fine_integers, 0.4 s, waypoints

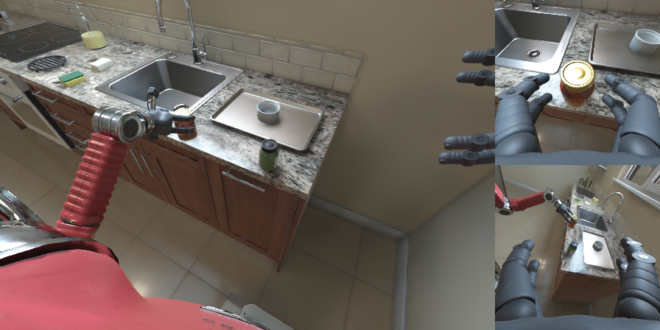R 456 -102 352, 12 93 -34, 93 1 36, 126, tips 18 -74 147, 18 74 147, -18 74 147, -18 -74 147. L 489 511 90, 83 14 -54, 16 -99 0, 83, tips 18 48 147, 18 -50 147, -18 -50 147, -18 50 147. Camera 90 37 519, 58 32 -75, 48 -88 0
45614,-10178,35192,-13269,-17325,-13264,12610,1842,-7381,14668,1842,7362,14674,-1842,7362,14674,-1842,-7362,14674,48914,51130,8963,-26830,-2161,-14637,8277,1842,4840,14664,1842,-5037,14686,-1842,-5037,14686,-1842,5036,14686

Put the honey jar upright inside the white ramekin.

45628,-10131,35222,-13261,-17329,-13267,12610,1842,-7381,14668,1842,7362,14675,-1842,7362,14675,-1842,-7362,14674,51112,51516,7575,-26836,-2080,-14682,7916,1842,4791,14664,1842,-4604,14673,-1842,-4604,14673,-1842,4604,14673
